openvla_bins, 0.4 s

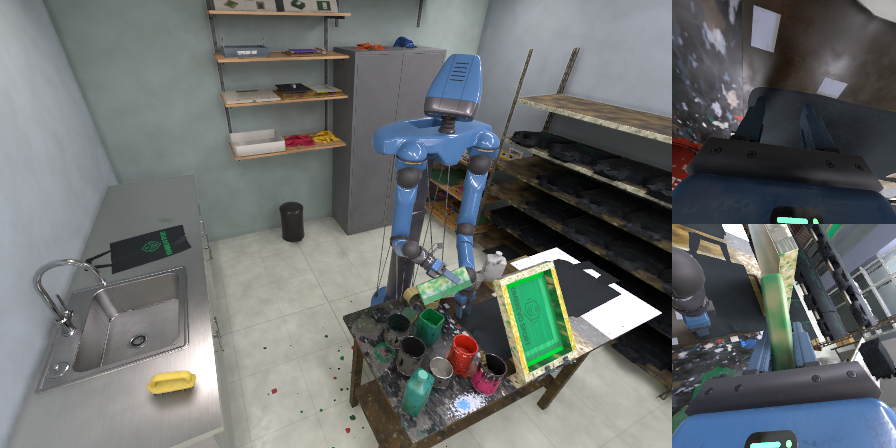R 500 238 1316, 81 58 -8, 5 -19 -98, 26. L 642 449 1579, 7 91 41, 90 -23 37, 49. Base. Camera 1260, 2 -83 -56

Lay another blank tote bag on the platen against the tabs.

128 128 128 128 128 128 0 128 110 116 127 128 128 180 128 128 128
